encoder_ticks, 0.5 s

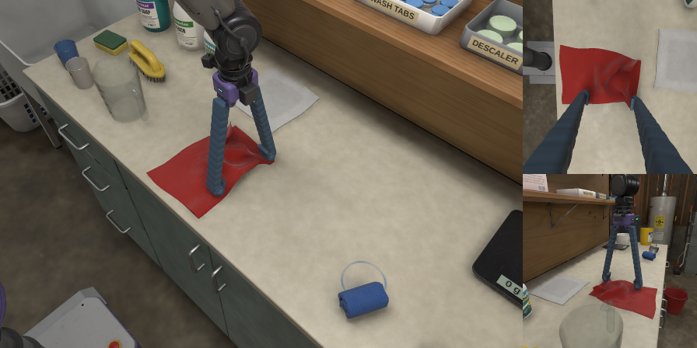R joints 20 49 98 0 33 -104, 721 -245 22, 1 0 -100, 99 -10 1, 138. Torso joints 312. Camera 277 -747 882, 43 42 -80, 69 -72 -1
2272,2606,3164,2053,2419,864,138,312

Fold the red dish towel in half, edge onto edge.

2269,2618,3147,2053,2425,866,153,312
